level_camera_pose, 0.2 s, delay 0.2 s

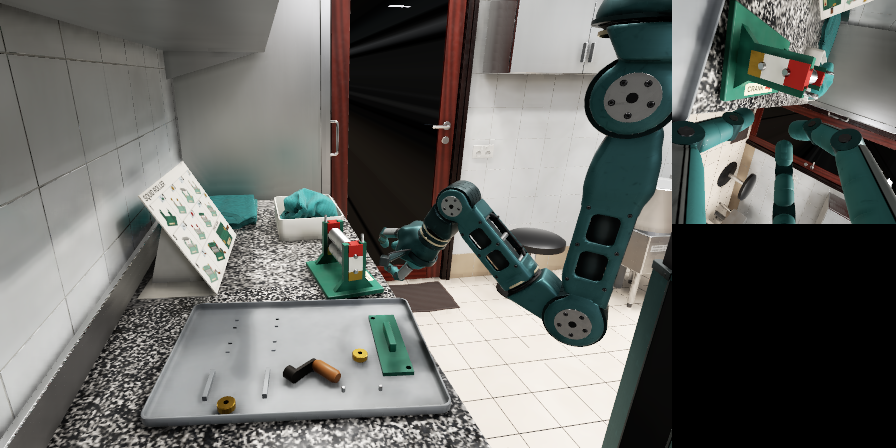R 128 365 873, -37 42 83, 12 -87 49, 31, tips 0 -42 153, 13 7 152, -13 7 153. Base. Camera 1358, 0 33 94, 100 -1 0
R532591468463542583512413549031t500500500i500500500m500500500 B500500500

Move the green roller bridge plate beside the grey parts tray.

R534597465482558580548435558031
